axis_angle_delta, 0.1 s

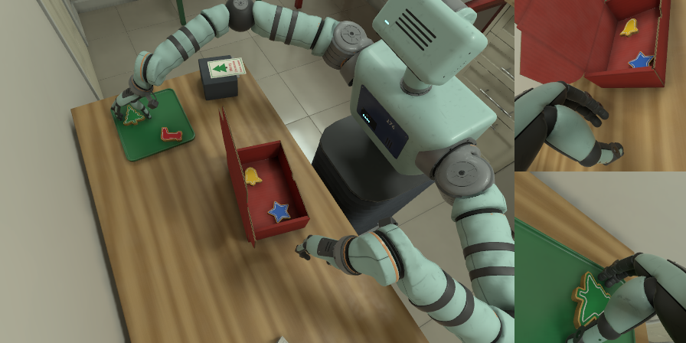R 726 -403 18, 0 0 -100, 92 -39 0, 74, tips 13 -4 105, 18 82 105, 3 82 105. L 470 227 129, -10 13 -99, -62 76 17, 32, tips 13 -16 104, 18 -62 106, 4 -61 106. Base. Camera 680 285 759, -25 -41 -87, -89 44 5

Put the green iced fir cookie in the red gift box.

right position: 0.1 -0.1 0.0; gripper: 7.1; thumb: 0.0 0.2 0.0; index: 0.0 -0.3 0.0; middle: 0.0 -0.3 0.0
left position: 0.0 0.0 0.0; gripper: 3.3; thumb: -0.1 0.0 0.0; index: 0.0 0.0 0.0; middle: 0.0 0.0 0.0
